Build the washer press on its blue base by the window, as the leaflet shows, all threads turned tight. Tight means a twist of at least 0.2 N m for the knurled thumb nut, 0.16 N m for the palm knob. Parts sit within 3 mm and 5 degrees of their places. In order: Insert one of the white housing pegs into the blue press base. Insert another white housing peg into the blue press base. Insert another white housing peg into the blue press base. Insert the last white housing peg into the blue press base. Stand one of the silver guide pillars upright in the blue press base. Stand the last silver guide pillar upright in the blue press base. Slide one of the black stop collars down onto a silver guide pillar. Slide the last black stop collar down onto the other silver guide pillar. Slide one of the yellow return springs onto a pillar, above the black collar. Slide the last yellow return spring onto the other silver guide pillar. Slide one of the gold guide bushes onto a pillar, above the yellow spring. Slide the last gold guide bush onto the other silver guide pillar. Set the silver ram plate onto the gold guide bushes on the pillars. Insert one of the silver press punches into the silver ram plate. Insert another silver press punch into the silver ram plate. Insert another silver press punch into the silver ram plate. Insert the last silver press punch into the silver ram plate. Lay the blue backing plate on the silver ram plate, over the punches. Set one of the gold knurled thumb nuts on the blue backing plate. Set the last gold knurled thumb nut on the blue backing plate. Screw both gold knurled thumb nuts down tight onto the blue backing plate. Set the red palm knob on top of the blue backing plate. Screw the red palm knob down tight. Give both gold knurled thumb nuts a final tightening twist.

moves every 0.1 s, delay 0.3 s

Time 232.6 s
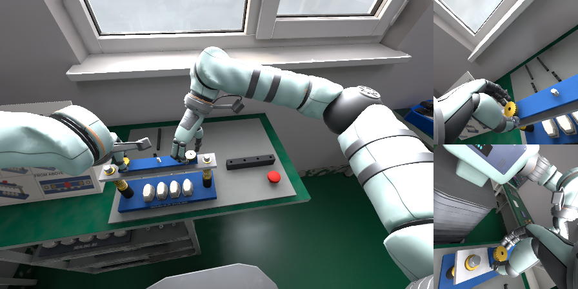C548 R485586318500600500437500422032t513517604i520562605m506562605e566549316 L444586311501600500552500414032t513483604i520438605m505439605e385530270 E491541

hold
R501499499 L501499499
hold
R501499498 L501500499
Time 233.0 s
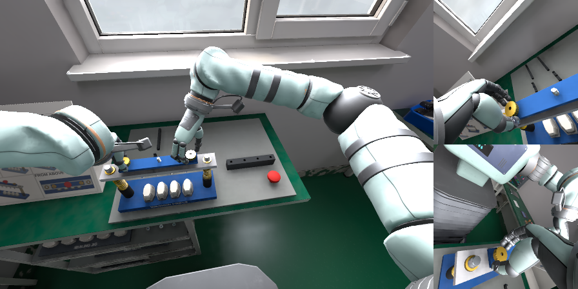C548 R485586318500600500437500422032t513517604i520562605m506562605e566549317 L444585311500600500551500414032t513483604i520438605m505439605e385530270 E491541

hold
hold
hold
R501498499500501500500t500505500i500494500m500495500 L501498498500501500500t500496500i500504500m501505500
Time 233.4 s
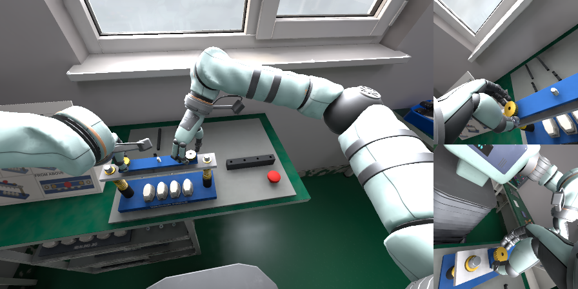C548 R485586318500600500437500422032t513517604i520562605m506562605e567549317 L444586311500600500551500414032t513483604i520438605m505439605e385530270 E491541

R501498498500502500500 L501498498500502500500
R501498498500504500500t500505500i500494500m500495500 L501498499500504500500t500496500i500504500m500505500
R500499499500507500500t500504500m500496500 L501498499500507500500t500497500i500504500m500499500
R500499499500511500500t500501500m500499500 L500498499500512500500t500497500i500504500m500499500
R501499499500518500500t500505499i499498499m500498499 L501499498500518500500i500499500
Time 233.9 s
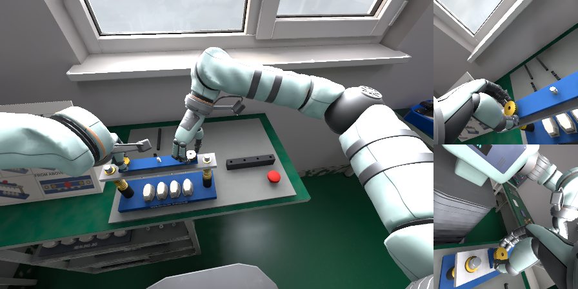C548 R485586317500600500435500424024t513521604i520557606m506558605e567549316 L444586311500600500549500413026t513480604i520441605m506442605e385531270 E491541

R501499499500531500500t501509498i499496499m500496498 L501499498500531499500t500501500i500501500m500501500
R501499499500543500500 L500499499500545499500t500496499i499504499m500503499
R501498499501549500500t501510498i500494499m499493498 L500499499500551500500t500491498i499506499m500506498
R501498499501550500500t501510497i499493498 L500499499500552500500t500488497i499507498m500507498
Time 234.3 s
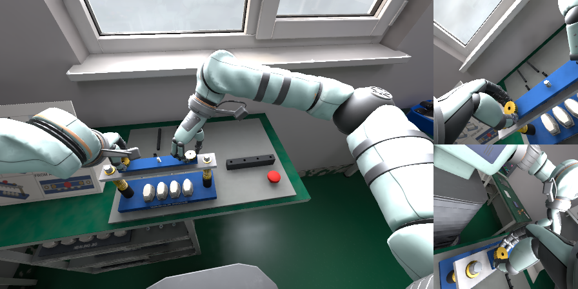C548 R485586317500600500419500442021t513522604i520554605m506556605e571549316 L445586311500600499527499404023t513477604i520443605m506442605e381534266 E491541

R501499500500549501500t501512497m499492498 L501499499500552500500i499507498
R501499500500549501500 L501499500501552499500i499508498
R502498500500550500500 L500499500500551499500
R501499499500550500500t501511497m500493497 L500499500500551499500
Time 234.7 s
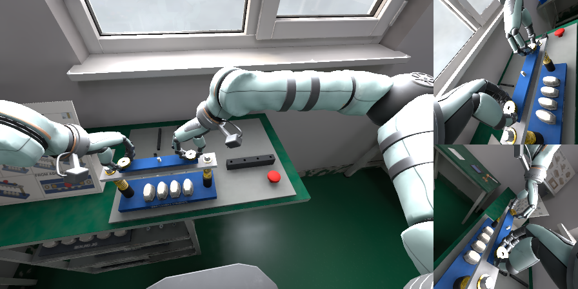C548 R485586318501600500401501511019t513524604i520554605m505556605e581541314 L444586311499600499453498412020t513476604i520443605m506444605e372540251 E491541

R501499500501550500500 L501499499500552500500
R502498499501550500500t500509497 L501498499500552500500
R502498499500550500500t500510497m500494498 L502498499500552500500
R502498499500546500500t500511497 L502499498501548500500
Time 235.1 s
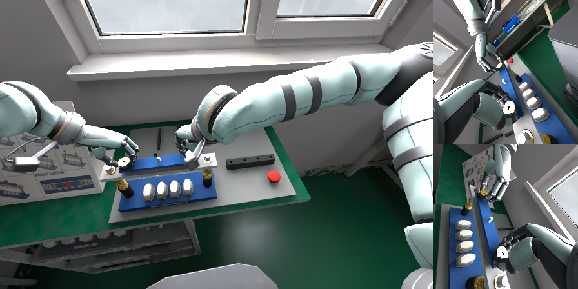C548 R485586318500600499435500576018t513524604i520554605m505556605e575530313 L444586311500600499404500471020t513476604i520443605m506444605e372545252 E491541

R502498499501529500500t500512497m500494498 L502498498501530500500
Lt501492498
L502498498500501501500t501494499i500506499m499504499
R502498499500500500500 Lt501493498
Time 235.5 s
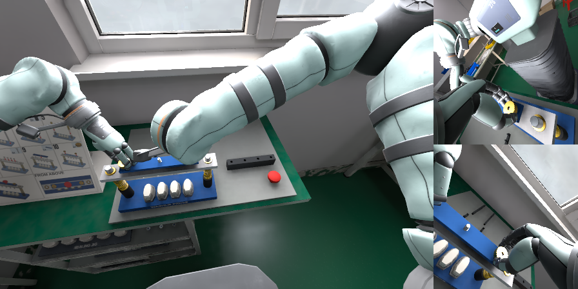C548 R485586318500600500499500600019t514523604i520554605m505555605e555516311 L445586311501600500409501542020t513476604i520444605m506444605e380550266 E491541

Lt501491497i499507498m500505498
Lt501489497
Rt499510498i500496499m500495499 Lt501492498i499506498
R502498499500498500500t500503500i500499500m500498500 L501498499500498500500t500497500i500502500m500501500
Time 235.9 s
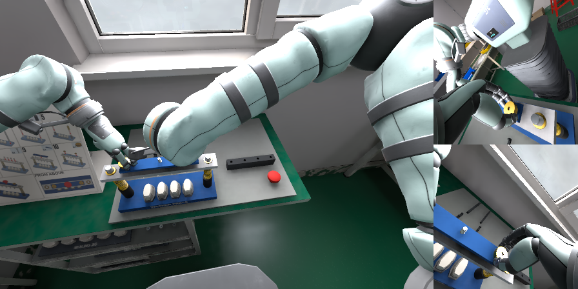C548 R485586318500600501503499600019t514523604i520553605m506555605e552514310 L445586311500600500411500546020t513476604i520444606m505444605e381550268 E491541

R502498498499495500500t500499500i500501500m500501500 L501498499500496500500t500501500i500499500m499499500
R502499498499493501500t500499500i499501500 L501499499500493500500t500501500i500498500m499498500
R501499499500489501500t499498499i499502499m500502499 L501499499500488500500t500502500i500498500m500498500
R501499499500472500500t499498500i500502500m500503500 L501498498500472501500t500502500i500497500m500497500
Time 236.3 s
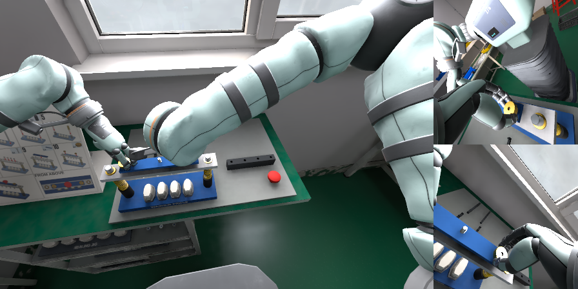C548 R485586318501600501502499600020t514522605i520554605m506555606e552514310 L445586311500600500410500544021t513477604i520443606m505443605e381550267 E491541

R501499499499456500500t499495500i500506500m500505500 L501498499500455501500t500504500i500496500m500496500
R502498498499449501500t499497500 L502498499500448500500i500496500
R502498499500448501500 L501498499501447500500i500498500
R502499500500448501500 L501499499501446500500m501500500
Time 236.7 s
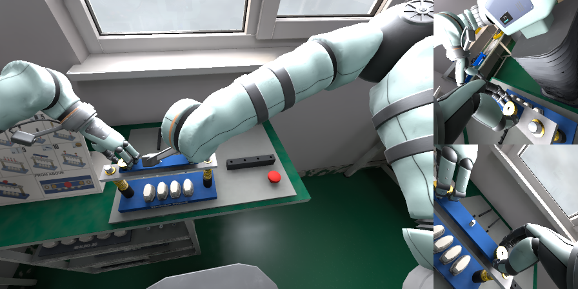C548 R485586317501600500470501595025t514520604i520557605m506558605e559519312 L445586311499600500401499512027t512479604i520440606m505440605e378550263 E491541

R501499500500448501500 L501499499500446499500
R500498501500448502500 L501498499500447499500
R500498501500448502500 L500498499500447500500i500501500
R500498500499448501500 L501498500501446500500
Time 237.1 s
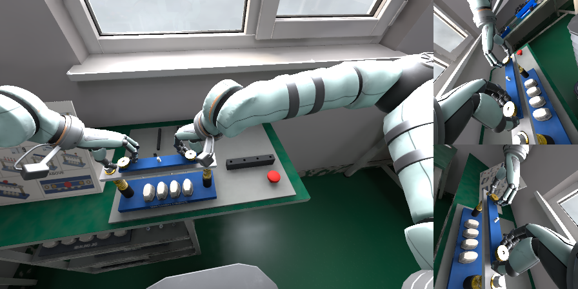C548 R485586317502600500411502546032t513517604i520562605m506562605e578533313 L444586311499600499424498435032t512482604i520438606m505438605e371543250 E491541

R500499500500448501500 L501498501501445500500
R500498499500448501500 L501498500500445500500
R501498498500451500500 L501498499500450501500
R501498498500470500500 L500497500501469502500
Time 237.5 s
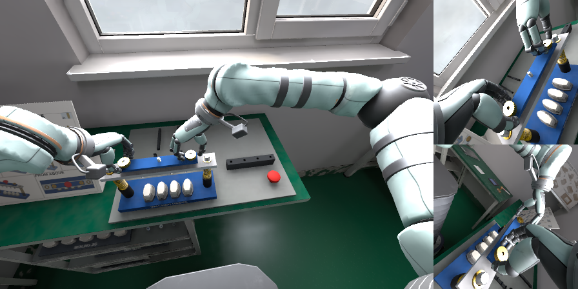C548 R485586318501600500405501469032t513517604i520562605m506562605e579543314 L444586311500600499495499400031t512482604i520439606m506439605e374538255 E491541

R500498498500490500500
L500498498500498501500
hold
hold
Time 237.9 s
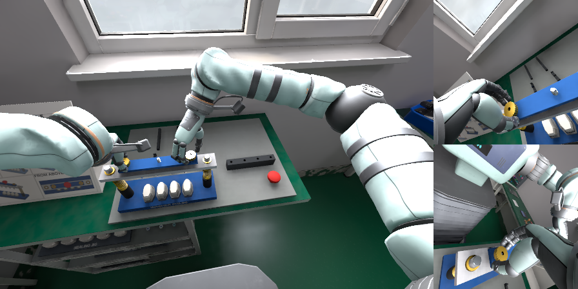C548 R485586317500600500437500423032t513517604i520562605m506562605e567548316 L444586311500600500551500414031t512482604i520439606m506439605e385531269 E491541

R501499500500501500500t500503500i500497500m500497500 L501499499500501500500t501498501i500503500m500503500
R501499499500502500500t500505500i500495500m500495500 L501499499500502500500t501496501i500506500m500505500
R501499498500505500500t500505500m500495500 L501499499499504500500t500496500m500505500
R501499499500507500500t500504500i500495500m500495500 L501498499500507500500t500494500i500505500m500505500
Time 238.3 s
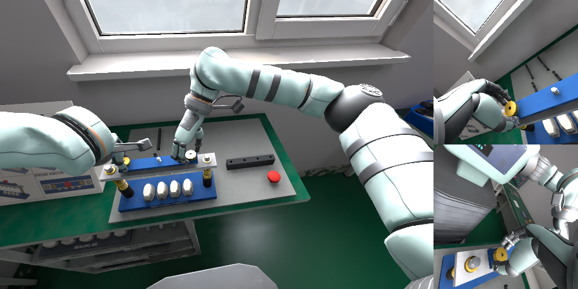C548 R485586318500600500437500422032t513517604i520562605m506561605e567548317 L444586311500600500551500414031t512482604i520439606m506439605e385530270 E491541

R501498499500511500500t500501500i500499500m500499500 L501498499501512500500t500495499i500502499m500502499
R501498498500518500500t500505499i500498500m500498499 L501499498500518500500t501491498i499504499m500503499
R501499498501532500500t501510498i500497499m499495498 L501499498499532500500t501486496i499507498m500505498
R501499499501544500500t501513496i499495498m499494497 L501499498499545500500
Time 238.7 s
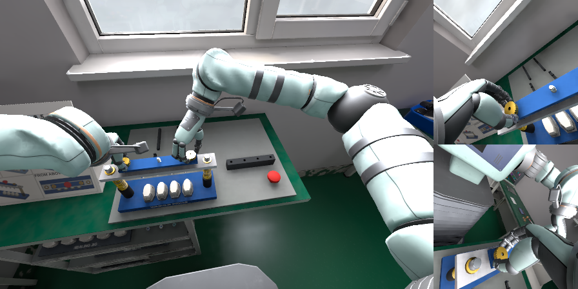C548 R485586318500600500430500428022t513522605i520556605m506556606e568548316 L444586311500600500543500410022t513478605i520444606m506444605e384532269 E491541

R501499499500548500500t502511497 L501499498500550500500i499509498m500507498
R501499499500549501500t501512497i499494499m500492498 L501499498501552499500
R501498499500549501500m500492498 L501499499500552499500
R501498499500549500500 L501499499500552500500
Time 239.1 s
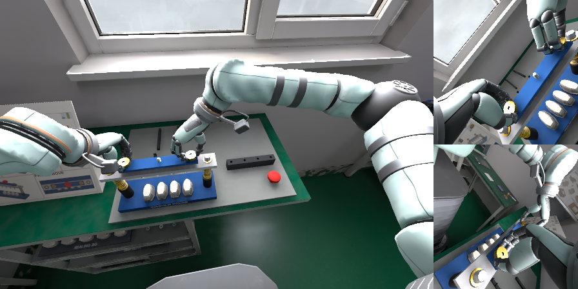C548 R485586317501600500403501474019t513524604i520555605m505556605e577545314 L444586311500600498491498400020t513476604i520444605m506444605e376538258 E491541

R501499500500549500500 L501499500500552500500
R501499500500550500500 L501499500500552499500
R501499500500550500500 L501499499500552499500
R501499500501550500500 L501499498500552500500
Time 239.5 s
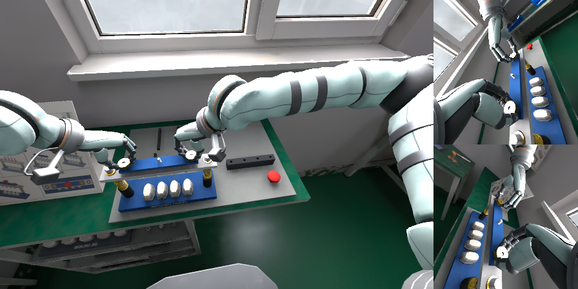C548 R485586317501600500412501547019t513524604i520555605m505556605e580533313 L444586311499600499423499437019t513476604i520444606m506445605e371541249 E491541

R501499499501550500500 L501499498500552501500
R501498499501547500500 L501499498500548500500
R502498499500529500500 L501498498501530500500
R502498499500510500500t499510497i499496499m500494498 L501498499501510501500t500489497i499507498m499505498
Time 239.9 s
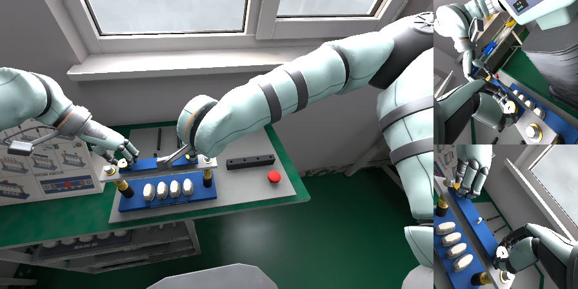C548 R485586317500600500468500595019t514524604i520555605m506556605e565522313 L444586311500600500401500511019t513476604i520444606m506445605e375549258 E491541

Rt499511497
hold
Li499508498
Rt499509498m499495498 Lt501491498i499506498m500504498
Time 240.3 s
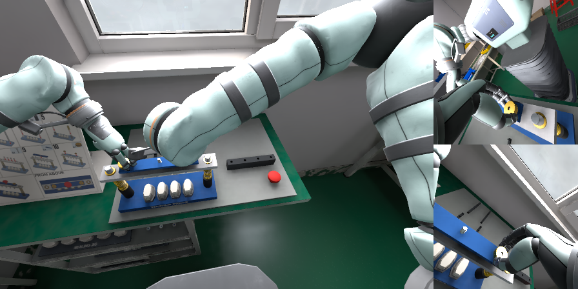C548 R485586317500600500503500600019t514523604i520554605m506555605e552512309 L445586311500600500411500546020t512476604i520444606m505445605e381550267 E491541

R501499499500498500500t500503500i500499500m500498500 L501499498500497500500t500497499i500502499m500502499
R501499499500495500500t500499500i500501500m500501500 L501499498500495500500t500501500i500499500m500499500
R502499499500493501500t500499500i500502500m500502500 L501498498500493501500t500501500i500499500m500499500
R502499498499489501500t500498500i500502500m500502500 L501498499500488501500t500501500i500498500m500498500
R501499498499473500500t500498500i500503500m500503500 L502499499500472500500t501502500i500497500m500497500
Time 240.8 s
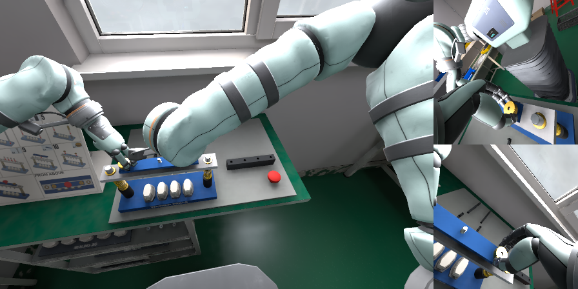C548 R485586317501600501502499600020t514522605i520555605m506555605e551512309 L445586311500600500411500545020t512477604i520444605m505444605e381550267 E491541

R501499498500456500500t499496500i500505500m500505500 L502499498500455500500t501504500i500495500m500495500
R502498498500449501500 L501498498500448500500t501504500m500497500e483484468
R503498498500448501500 L502497498500446500500i500498500
R502499499500448501500 L502498498500446500500
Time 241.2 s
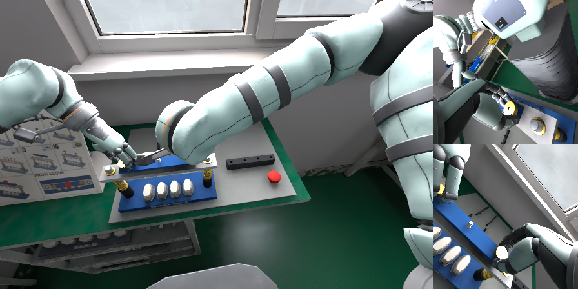C548 R485586317501600500479500598025t514520605i520557606m506558606e559517311 L445586311500600500402500522025t512479604i520442605m505442605e378550262 E491541

R501499500500448501500 L501498499501447500500
R501498500500448501500t499500500 L501499500501447499500m501500500
R501498501499448501500m500499500 L501499500500446499500
R500498501500448501500 L501498500500446500500
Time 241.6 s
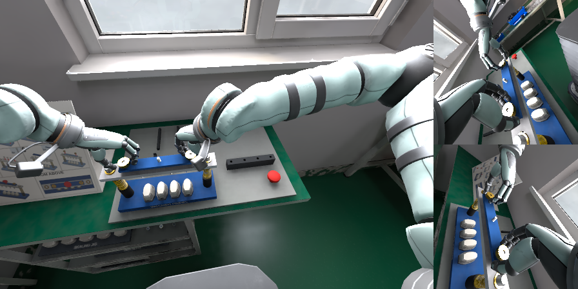C548 R485586317501600500416501555032t514517605i520562606m506563606e578532313 L445586310499600499417498444032t513483604i520438605m505439605e371541250 E491541

R500499500500448501500 L501498500501446500500
R501499499500448500500 L501498500501445500500
R501498498500451501500 L501498500500449501500
R500498498500470501500 L501497500500469502500
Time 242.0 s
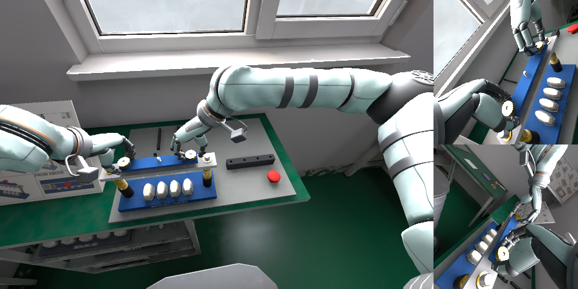C548 R486586317501600500402501479032t513517605i520562606m506562606e580542314 L445586310500600498484499401032t513483604i520438605m506438605e374537255 E491541

R500498498500490500500
L500498498500498501500
hold
hold
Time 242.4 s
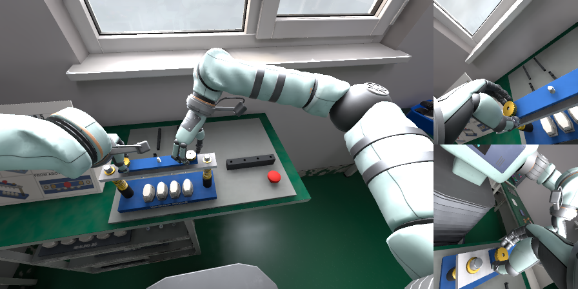C549 R486586317499600500436499423032t513517605i520562606m506562606e568547316 L445586310501600500550500413032t513483604i520438605m506439605e385530270 E491541

R501499500500501500500t500504500i500496500m500496500 L501499499500501500500t500497500i500503500m500503500
R501499499500502500500t500506500i500494500m500494500 L501499499500503500500t500495500i500506500m500505500
R501499499500504500500t500506500i500494500m500494500 L501498499500505500500t500495500m500505500
R501499499500507500500t500503499i500498499m500498499 L501498498500506500500t500496500i500505500m499500500
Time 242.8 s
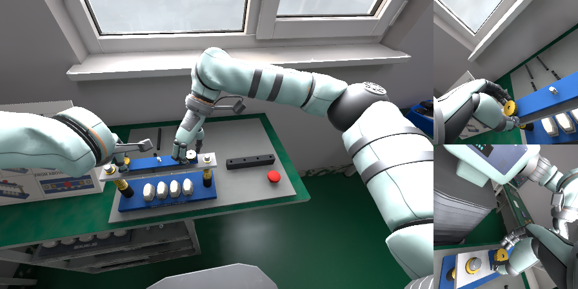C548 R486586317500600500437500423032t513517605i520562606m506562606e568547317 L445586311500600500551500414032t513483604i520438605m506439605e386530271 E491541

R500498499500512500500t500507498i500497499m500497498 L500499498500511500500t500501500i500501500m500501500
R500498499501518500500t501511497i499496499m499494498 L500499499500518500500t500497499i499503499m500503499
R500499499501532500500t501513497i499495499m499493498 L501499499500532500500t500493498i499505498m500505498
R500499499500545500500t501512497 L501499499500545500500t500495499i500504499m500503499
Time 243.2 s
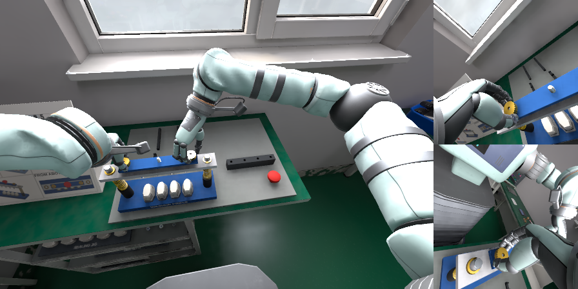C548 R486586317500600500432499427022t513522605i520556605m506557606e569547316 L445586310500600500546500411023t513478604i520443606m505442606e384531269 E491541

R500498500500550500500t501512497i500495499m500493498 L500498498500551500500t501495499i500504499m500503499
R500499500500551500500 L499498498500552500500t501494499m500504499
R500499500500551500500 L500499499500552499500t501492498i499505499
R500499501500552500500 L500499500500552499500t500491498i499506499m500505499
